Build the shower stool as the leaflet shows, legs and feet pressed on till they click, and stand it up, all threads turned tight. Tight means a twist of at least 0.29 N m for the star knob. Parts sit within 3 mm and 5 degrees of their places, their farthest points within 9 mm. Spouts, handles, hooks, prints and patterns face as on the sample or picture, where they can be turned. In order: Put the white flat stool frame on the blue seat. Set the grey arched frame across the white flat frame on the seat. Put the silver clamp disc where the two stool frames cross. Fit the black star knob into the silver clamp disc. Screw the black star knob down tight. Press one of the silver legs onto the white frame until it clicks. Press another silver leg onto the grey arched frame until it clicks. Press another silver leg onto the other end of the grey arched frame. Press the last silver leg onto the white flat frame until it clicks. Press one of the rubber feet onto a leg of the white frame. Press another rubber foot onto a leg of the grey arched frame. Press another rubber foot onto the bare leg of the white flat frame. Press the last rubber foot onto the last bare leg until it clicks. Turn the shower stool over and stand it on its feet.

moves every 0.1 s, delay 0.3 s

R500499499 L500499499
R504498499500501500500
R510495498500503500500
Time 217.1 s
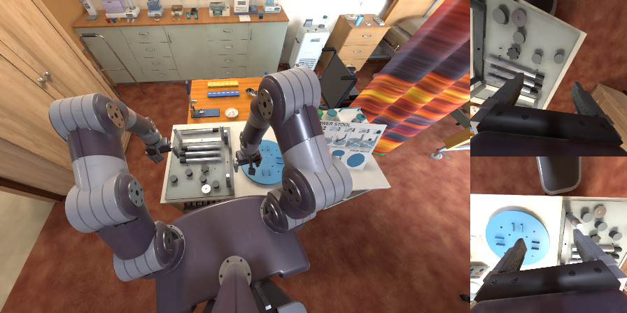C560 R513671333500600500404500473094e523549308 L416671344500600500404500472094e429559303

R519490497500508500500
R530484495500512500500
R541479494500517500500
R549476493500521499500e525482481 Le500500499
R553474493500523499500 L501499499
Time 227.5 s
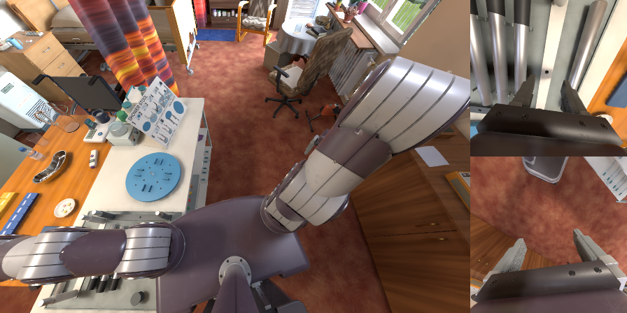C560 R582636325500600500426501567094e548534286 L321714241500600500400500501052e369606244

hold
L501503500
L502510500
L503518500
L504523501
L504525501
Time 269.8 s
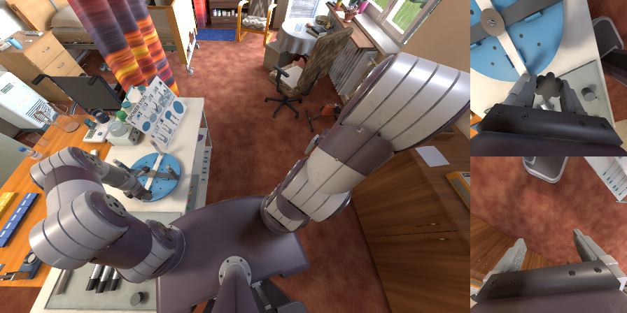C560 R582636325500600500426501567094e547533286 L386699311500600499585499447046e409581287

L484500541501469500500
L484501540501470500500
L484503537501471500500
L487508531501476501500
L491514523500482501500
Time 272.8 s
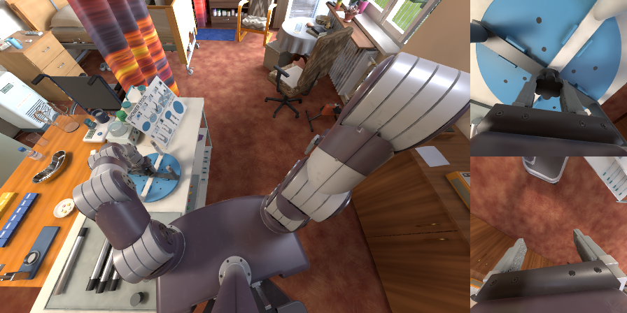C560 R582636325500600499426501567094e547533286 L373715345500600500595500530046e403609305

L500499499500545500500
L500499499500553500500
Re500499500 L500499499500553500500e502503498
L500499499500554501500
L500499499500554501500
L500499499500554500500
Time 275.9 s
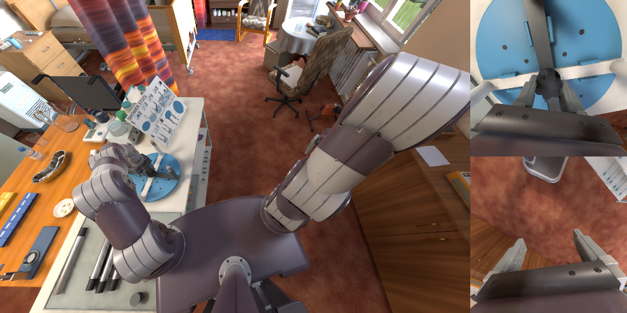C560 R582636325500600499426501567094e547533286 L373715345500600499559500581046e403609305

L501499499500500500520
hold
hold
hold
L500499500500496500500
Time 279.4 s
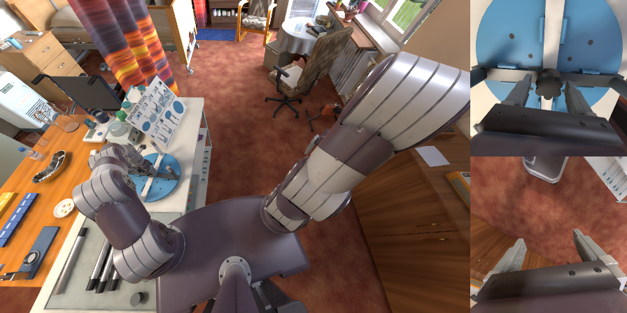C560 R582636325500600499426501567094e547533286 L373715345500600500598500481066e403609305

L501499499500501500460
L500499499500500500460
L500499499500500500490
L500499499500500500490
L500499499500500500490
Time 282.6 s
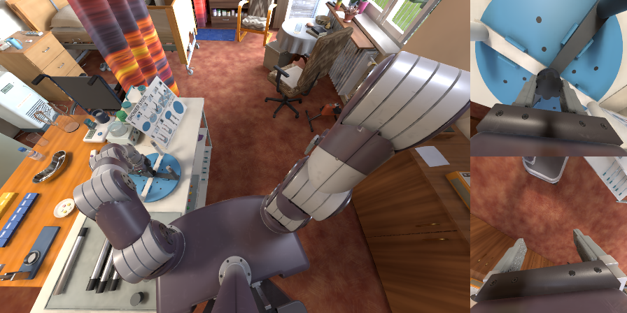C560 R582636325500600499426501567094e548533286 L373716345501600499479501598046e403610305

L500499500501530500500
L500499500501511500500
hold
hold
L500499499501499500520
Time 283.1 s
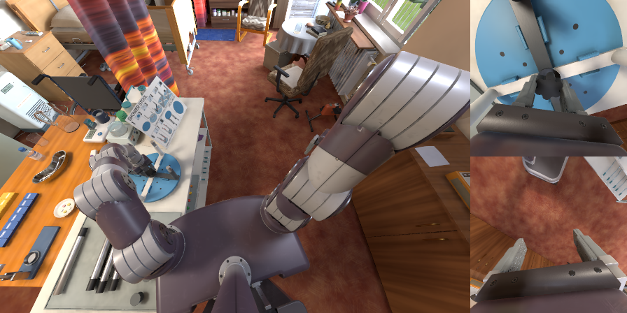C560 R582636325500600499426501567094e548533286 L373716345500600499561500579046e403610305

hold
hold
L501499499500500500500
L501499499500496500500
L501500499500478500500
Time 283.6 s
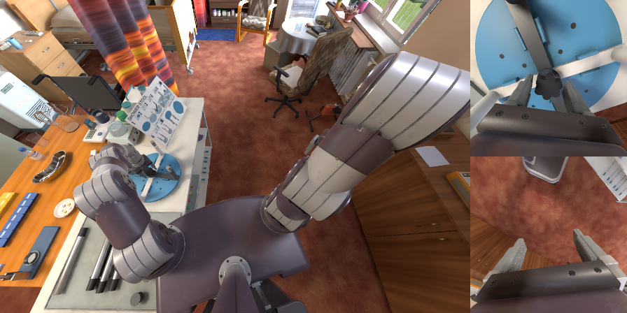C560 R582636325500600499426501567094e548533286 L373716345500600500563500578066e403610305

L500500499500458500500
L500499499500449500500
L500499499501447500500
L500499499501446500500e501502498
L501499499500447500500
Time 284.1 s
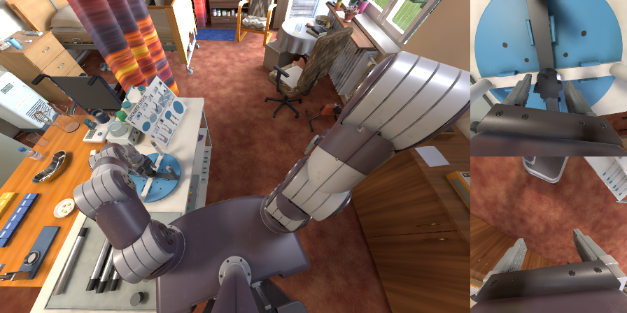C560 R582636325500600499426501567094e548533286 L373716345500600500534500594066e403610305

L501499499500447500500
L500499500500447500500
L500499499500447499500
L500499499500447499500
L500499499500447500500
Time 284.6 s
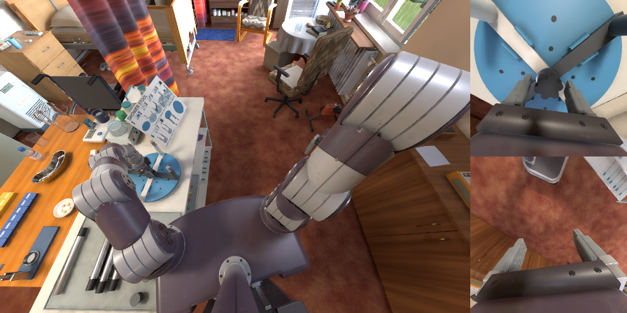C560 R582636325500600499426501567094e547533286 L373715345500600500439500579066e403609305

L501499499500447500500
L501499499501447500500
L501499499501447500500
L500499499500447500500
Re500499500 L500499499500447500500e501504499
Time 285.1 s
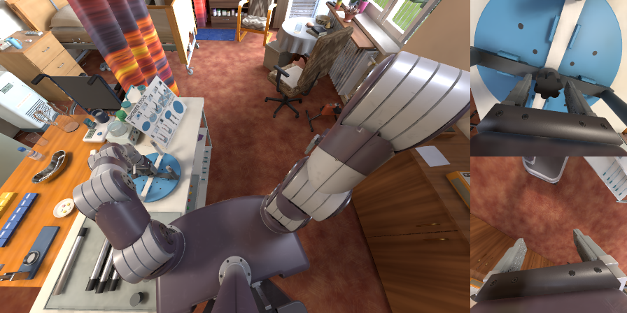C560 R582636325500600499426501567094e547533286 L373715345500600500400500491066e403609305

L500499499500447500500
L500499499501447500500
L500499499501447500500
L500499499500447499500
L501499499500447499500
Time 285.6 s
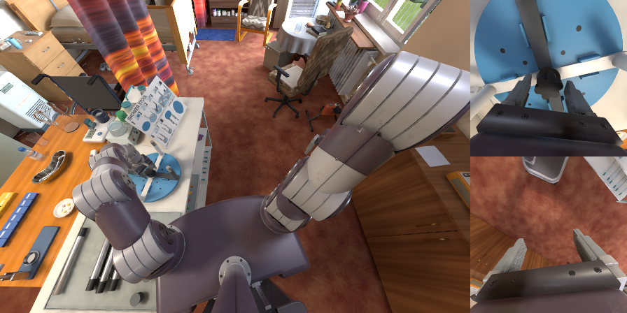C560 R582636325500600499426501567094e547533286 L373716345499600500455500411066e403610305

L501499500500447500500
L500499499500447500500
L500500499501447500500
L500499499501447501500
L501499499500451500500
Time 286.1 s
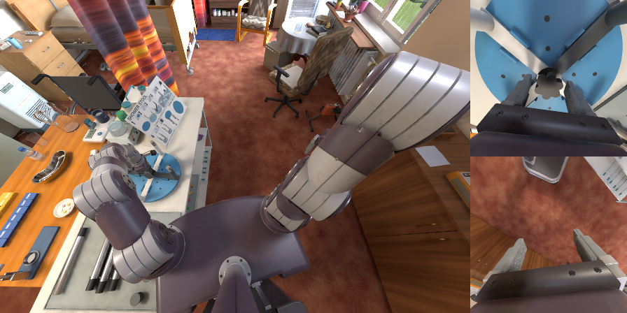C560 R582636325500600499426501567094e548533286 L373715345500600499560499420066e403610305

L501499499500470500500
L500499499500489500500
hold
L500499499500501500460
L500499499500501500460
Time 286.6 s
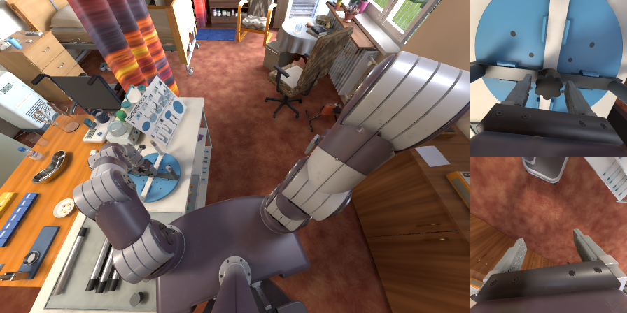C560 R582636325500600499426501567094e547533286 L373716345500600500599500485066e403609305

L501499499500500500460
hold
hold
hold
L500499499500500500460
L500499499500500500490
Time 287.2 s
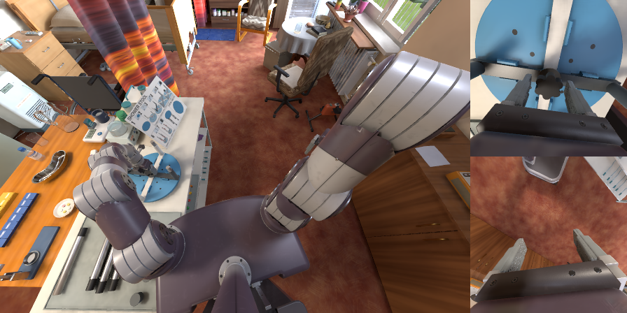C560 R582636325500600499426501567094e547533286 L373715345500600499599500485063e403609305

L500499499500500500490
L500499499500500500490
L500499499500504500500
L500500499500523500500
Re500499500 L500500499500542500500e501503498
L500500499500551500500
L500500499500553500500
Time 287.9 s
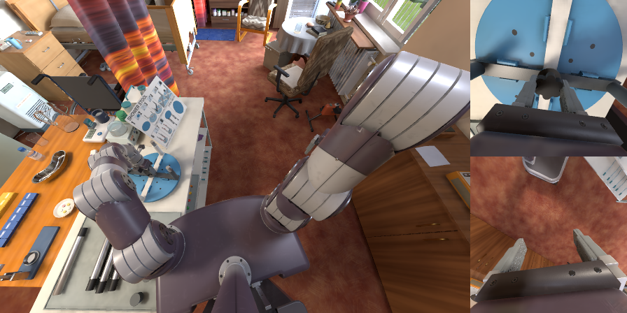C560 R582636325500600499426501567094e547533286 L373715345500600499598500478046e403609305

L500500500500553500500
L500500500500553500500
L500500500500554500500
L500500499500553500500
L500500499500553500500
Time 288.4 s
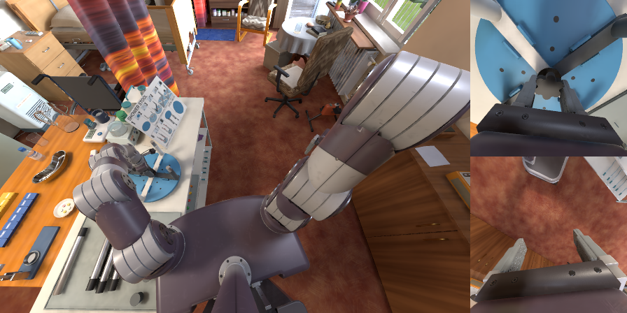C560 R582636325500600499426501567094e547533286 L373716345500600500547500412046e403610305

L500500500500553501500
L500500500500553501500
Re500499500 L500500500500553500500e501503498
L500500500500553500500
L500500500500554501500
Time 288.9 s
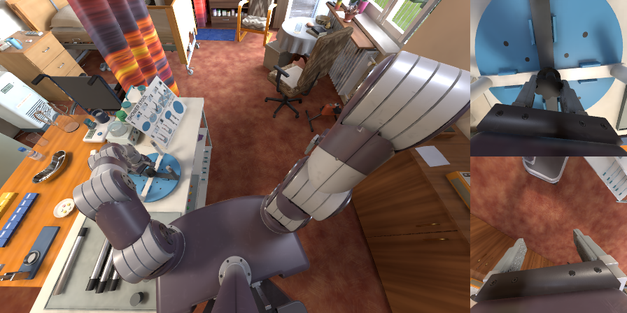C560 R582636325500600499426501567094e547533286 L373716345500600500442500419046e403609305

L500500500500553501500
L500500500500553501500
L500500500500553501500
L500500500500554501500
L500500500500553501500
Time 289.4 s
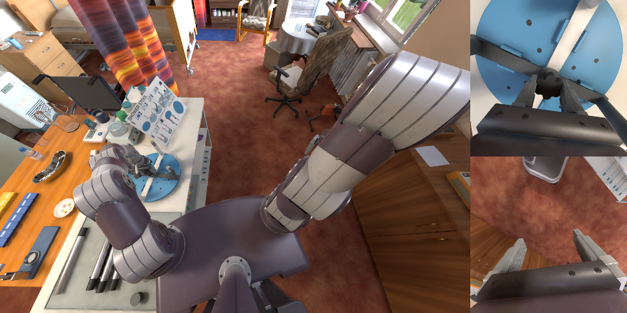C560 R582636325500600499426501567094e548533287 L373716345501600500400501505046e403610305

L500500500500553501500
L500500500500553501500
Re500499500 L500500500500553500500e502503498
L500500500501553500500
L500500500501553500500
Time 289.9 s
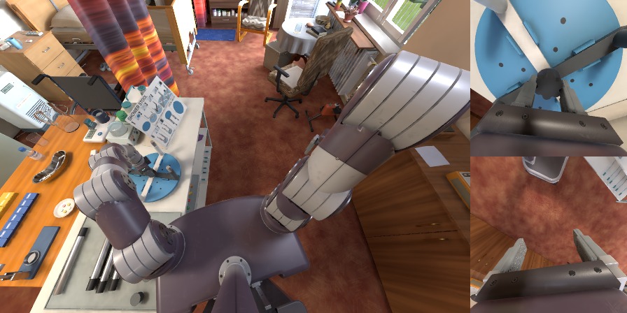C560 R582636325500600499426501567094e548533286 L373716345501600500443501582046e403610305

L500500500500553500500
L500500500500550500500
L500500500501530500500
L500500499501511500500
hold
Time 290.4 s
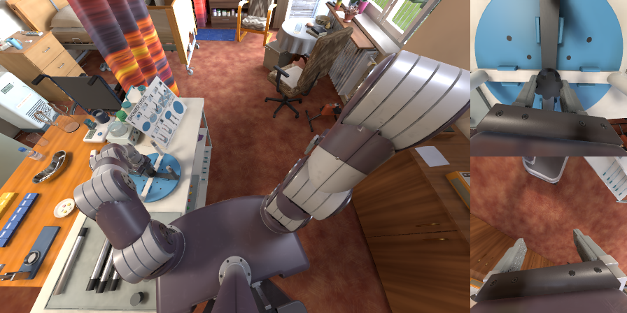C560 R582636325500600499426501567094e548533287 L373716345500600499539500592046e403611305

hold
L500500500500500500520
hold
hold
hold
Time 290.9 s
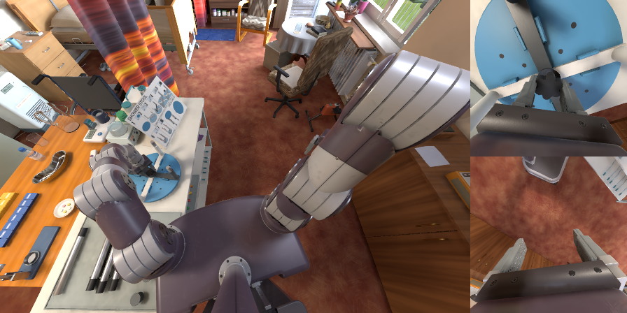C560 R582636325500600499426501567094e548533286 L373716345500600499563500578046e403610305

hold
hold
L500499499501496500500
L500498498501477500500
L501498498500457500500
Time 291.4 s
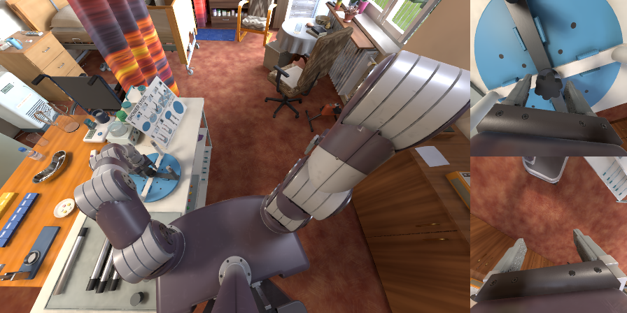C560 R582636325500600499426501567094e548533286 L373717345500600499563500578066e403611305

L501499499500448500500
L500500500500448500500
L500500499500447500500
L500499499500447500500
L500498499500447500500
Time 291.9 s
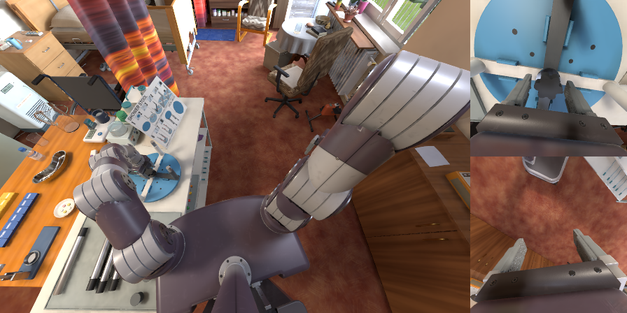C560 R582636325500600499426501567094e548533286 L373716345500600500494500600066e403610305

L501499499500447500500
L501499500500447500500
L500499500501447500500
L500499499501447500500
L500499499500447500500e501502499
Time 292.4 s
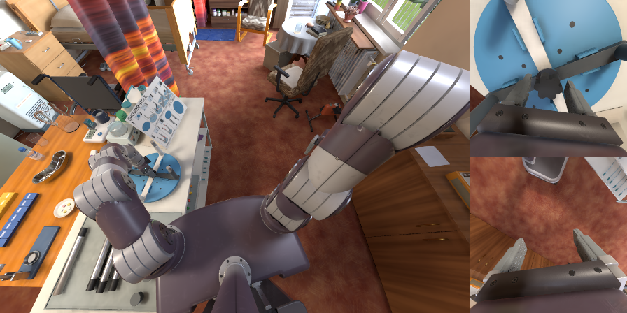C560 R582636325500600499426501567094e548533286 L373716345500600500418500557066e403610305

L500499499500447499500
L500499499500447499500
L501499499500447500500
L501500499500447500500
L500499499501448500500
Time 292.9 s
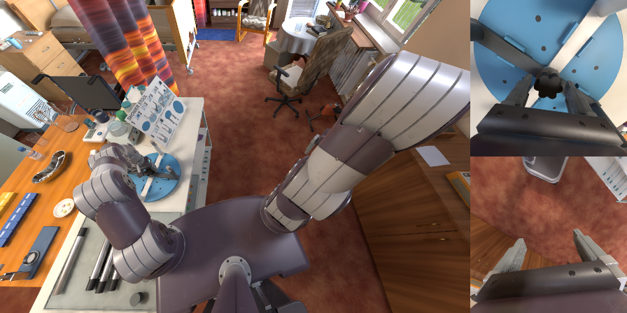C560 R582636325500600499426501567094e547533286 L373716345500600500408500460066e403609305

L500499499501447500500
L500499499500447500500
L500499499500446500500
Re500499500 L500499499500447500500e502503498
L501499499501448500500
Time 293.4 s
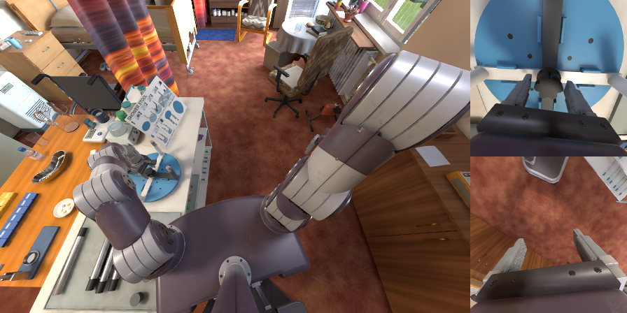C560 R582636325500600499426501567094e547533286 L373716345500600500494500400066e403609305

L501499499501447500500
L500499499500446500500
L500499500500447500500
L501500499500450500500
L500499499500469500500
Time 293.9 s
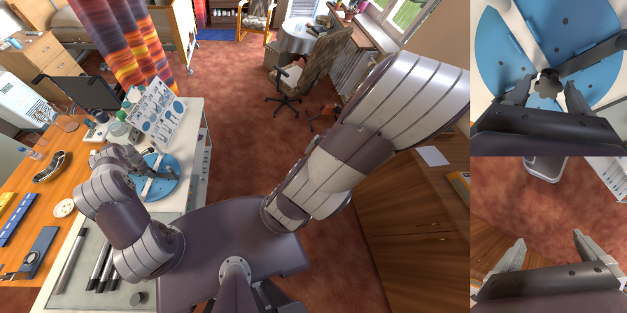C560 R582636325500600499426501567094e547533286 L373716345500600500581500441066e403610305

L500499499
L500499499501499500500
L500499499501500500460
L500499499500500500460
L501499499500500500460
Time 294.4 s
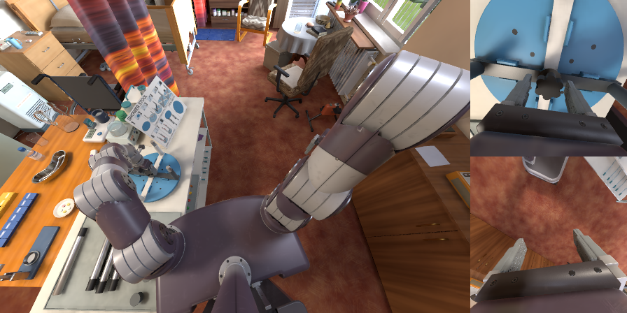C560 R582636325500600499426501567094e548533286 L373716345500600499599500485066e403610305

L500499499500500500490
L500499499500500500490
L500499499500500500490
L500499499500504500500
L500499499500523500500
L500499499500543500500
L500499500500551501500
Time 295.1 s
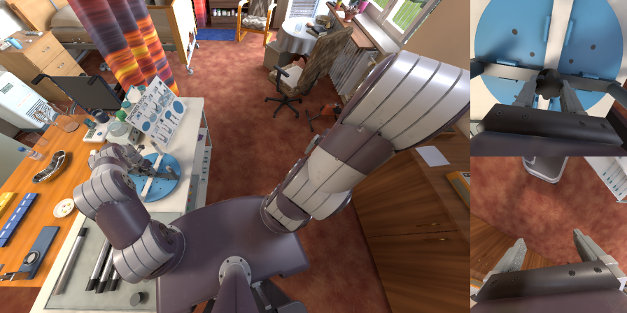C560 R582636325500600499426501567094e547533286 L373716345500600500599500486046e403610305

L500499500500552501500
L500499500500553501500
L500499499500553501500
L500499499500554501500
Re500499500 L500499499500554501500e502503499
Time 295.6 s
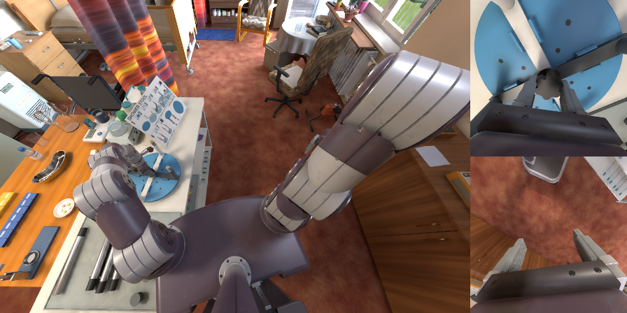C560 R582636325500600499426501567094e548533286 L373716345500600500564500423046e403609305

L500499500500553501500
L500499500500553501500
L500499500500553501500
L500499500500554501500
L500499500501554501500
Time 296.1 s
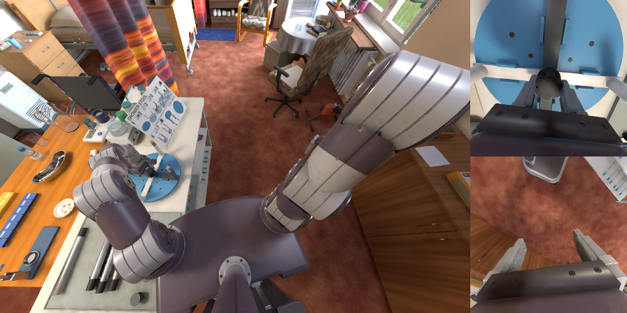C560 R582636325500600499426501567094e548533286 L373716345501600500469500405046e403610305

L500499500501554501500
L500499500501553501500
L500499500501552501500
L500499500501553500500
L500499500501553500500
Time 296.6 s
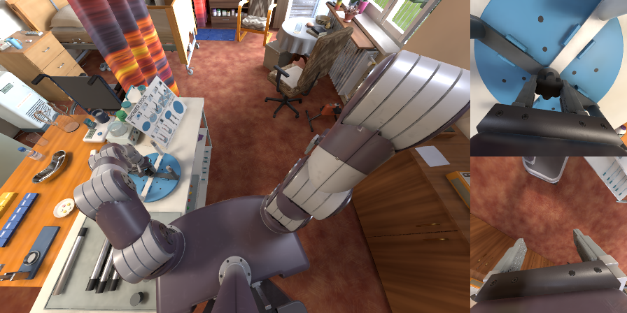C560 R582636325500600499426501567094e548533286 L373716345500600500401500486046e403610305

L501499500501553500500
Re500499500 L501499500501554500500e502502498
L501499500501553500500
L501499500500553500500
L501499499500554500500
